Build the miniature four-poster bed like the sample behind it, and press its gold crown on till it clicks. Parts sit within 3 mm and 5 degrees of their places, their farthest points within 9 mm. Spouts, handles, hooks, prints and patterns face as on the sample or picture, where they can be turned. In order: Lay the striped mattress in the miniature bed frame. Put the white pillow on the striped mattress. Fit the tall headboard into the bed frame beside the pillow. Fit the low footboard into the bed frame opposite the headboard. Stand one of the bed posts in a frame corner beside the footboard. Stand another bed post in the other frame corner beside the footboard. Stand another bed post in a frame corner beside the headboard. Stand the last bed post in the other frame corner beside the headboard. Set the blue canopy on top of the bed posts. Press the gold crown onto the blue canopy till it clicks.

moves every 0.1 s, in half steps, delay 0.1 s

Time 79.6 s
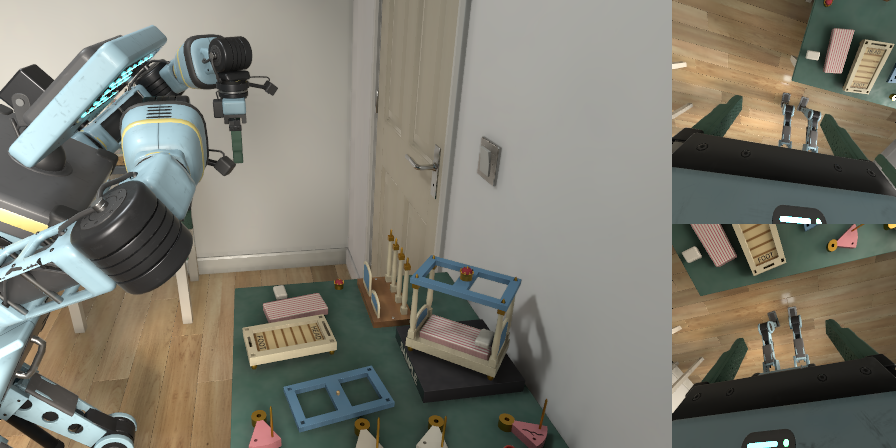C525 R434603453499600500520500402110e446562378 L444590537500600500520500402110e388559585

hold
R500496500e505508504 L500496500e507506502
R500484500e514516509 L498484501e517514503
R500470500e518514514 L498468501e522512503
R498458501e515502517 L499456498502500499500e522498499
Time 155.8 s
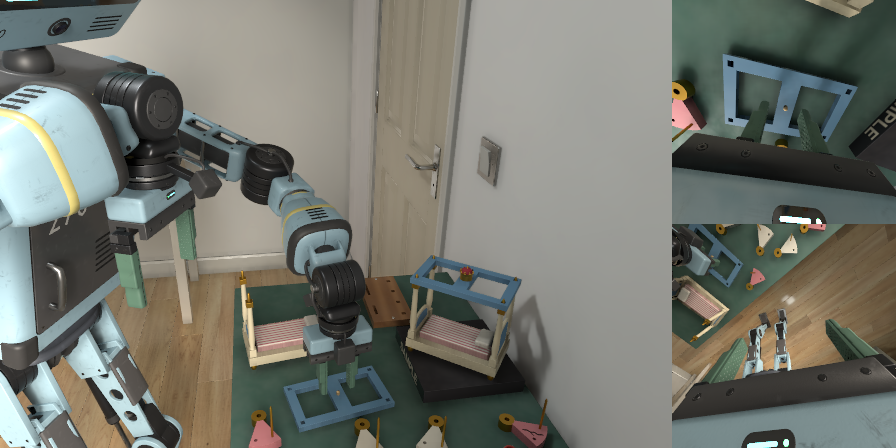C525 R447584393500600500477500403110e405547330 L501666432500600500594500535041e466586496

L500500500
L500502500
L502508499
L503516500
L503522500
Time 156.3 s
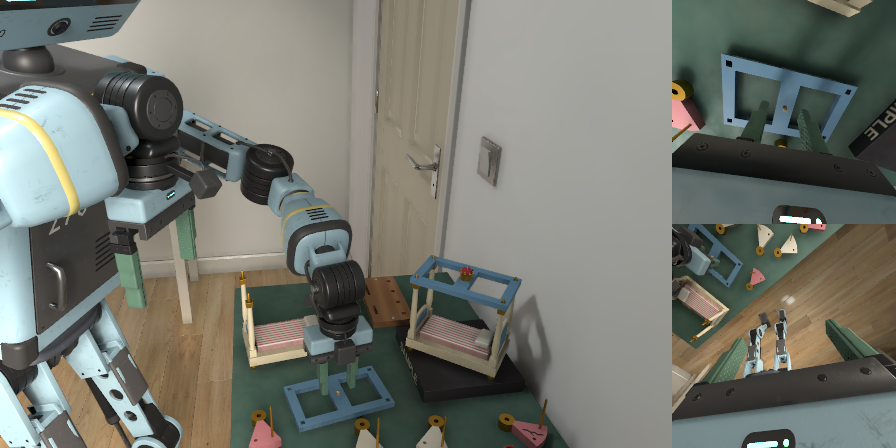C525 R447584393500600500477500403110e405547330 L501667432500600500594500535041e465587496

L501524502
L500520500
L500514500
L499508498
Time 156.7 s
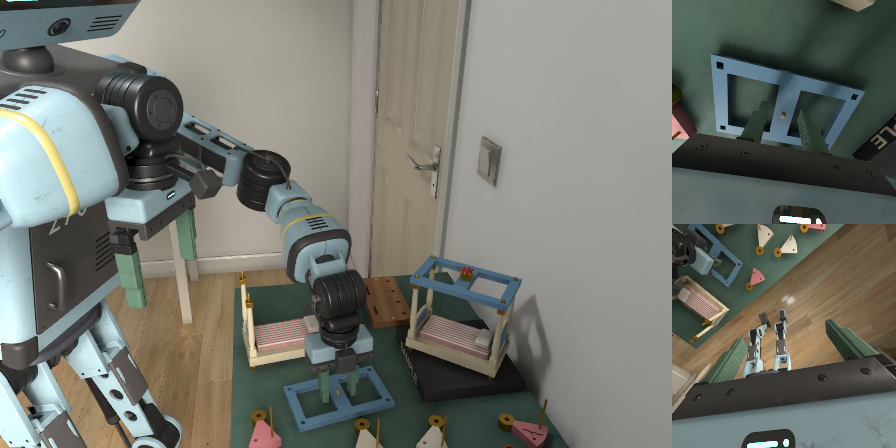C525 R447584393500600500477500403110e405547330 L501671432500600500594500535041e464590494

hold
hold
L501500502500500500474
hold
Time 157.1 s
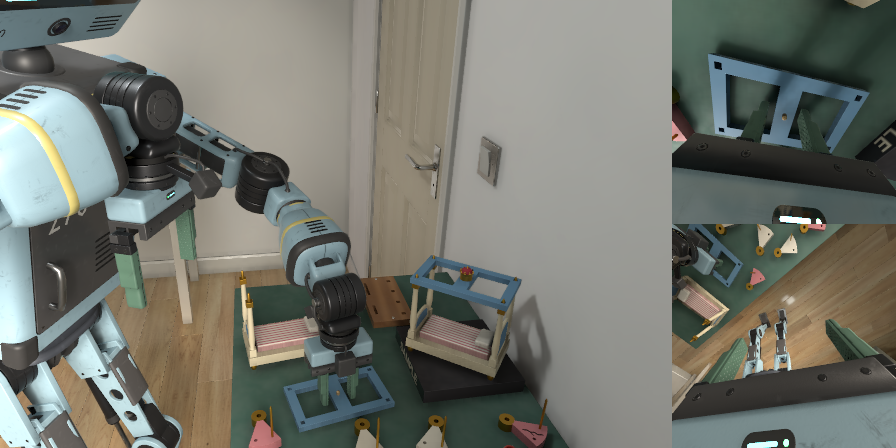C525 R447584393500600500477500403110e405547330 L501672432500600500594500535041e463590494

hold
hold
L500496500
L500482500
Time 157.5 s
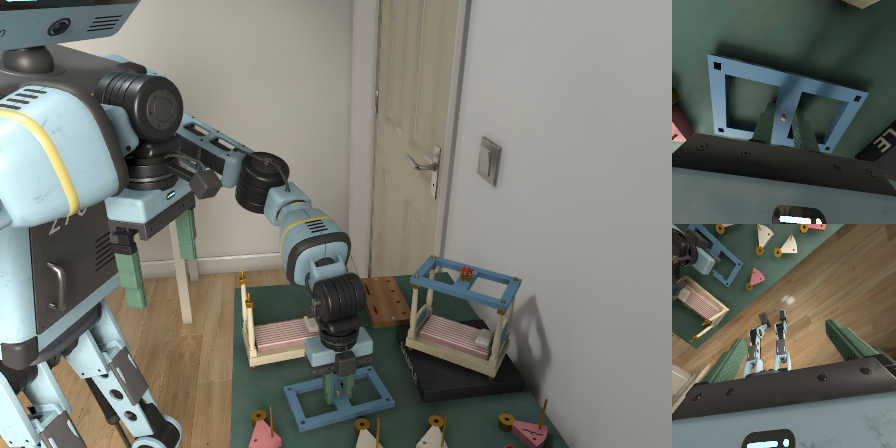C525 R447584393500600500477500403110e405547330 L501672432500600500594500535025e463590494

L500462500
L499434498
L499412498
L500400500
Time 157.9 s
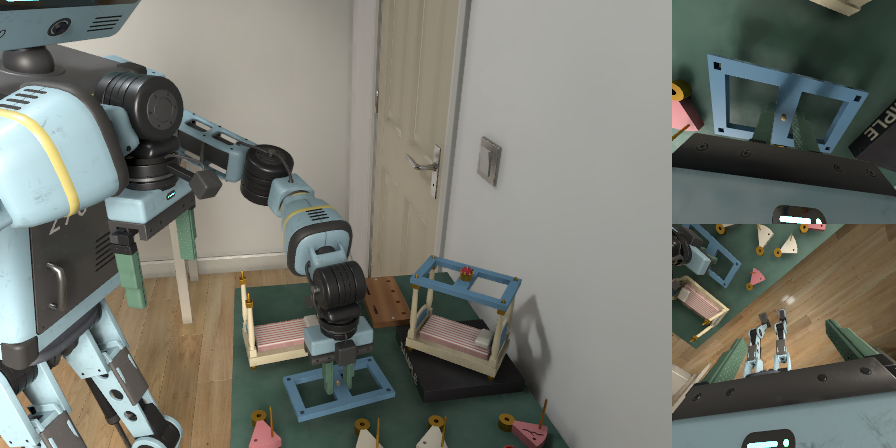C525 R447584393500600500477500403110e405547330 L502661432500600500594500535025e468582499

L498396501501502502500
L497396502
L493398508500502500500
L482412526500504500500
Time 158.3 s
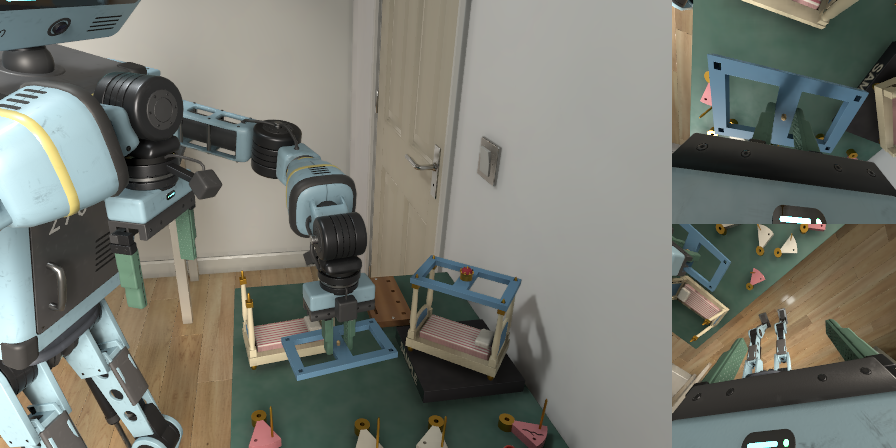C525 R447584393500600500477500403110e405547330 L501639433500600500594500534025e471570504

L467428546
L452450567
L445468580500502500500e509474597
L439482586
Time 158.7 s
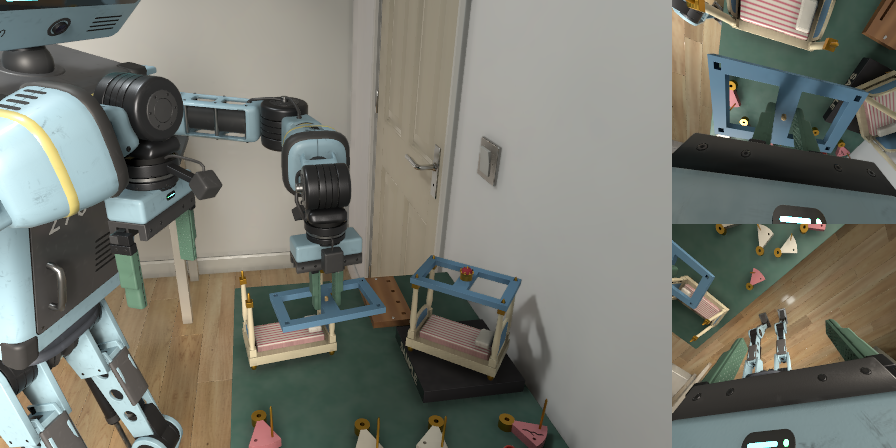C525 R447584393500600500477500403110e405547330 L493625444501600500595499532025e474563522

L438488585501502502500
L440492581
L445502575501502502500
L461516556
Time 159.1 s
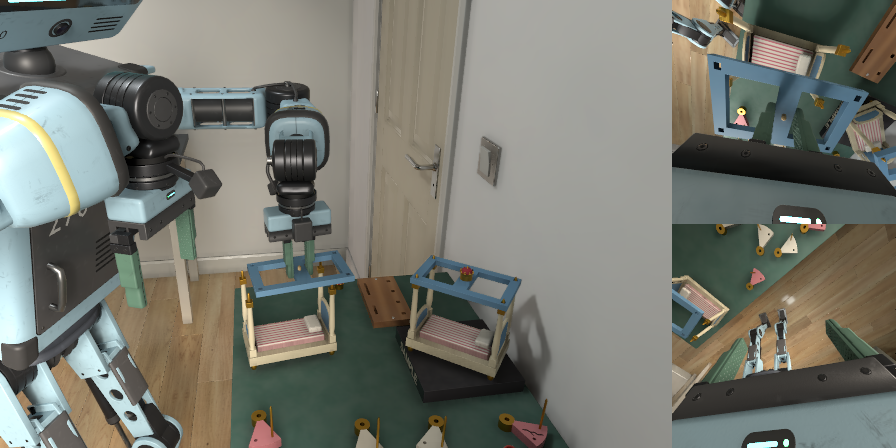C525 R447584393500600500477500403110e405547330 L482622460501600500595499531025e473561537

L478524531
L491516511
hold
hold
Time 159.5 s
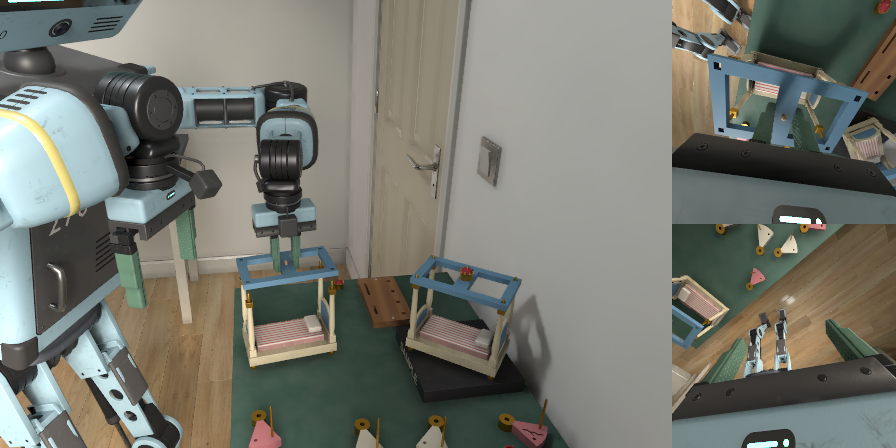C525 R447584393500600500477500403110e405548330 L476625468500600500595500530025e471563545

hold
L500510500
L500518500500502500500
L499518498
